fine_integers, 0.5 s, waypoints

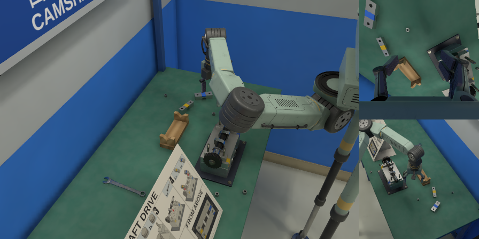R 631 -71 157, -1 2 -100, -86 51 2, 95. Base. Camera 354 908 945, 29 -68 -67, -93 -37 -3
63141,-7071,15740,-15521,27250,330,9490,0,0,0

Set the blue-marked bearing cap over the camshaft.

68992,-17930,13248,-22331,21966,111,9490,10,-1,-1
